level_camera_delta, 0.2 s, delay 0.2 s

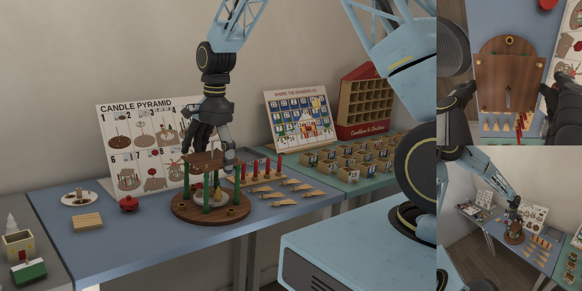R -7 378 1085, -2 100 1, -57 -2 82, 124, tips 0 -77 176, 30 98 175, 0 71 179, -30 94 177. Camera 534, 1 30 95, 100 -3 0

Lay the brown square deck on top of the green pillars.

R500500500500500500511t500493500i500505498m500507500r500505498
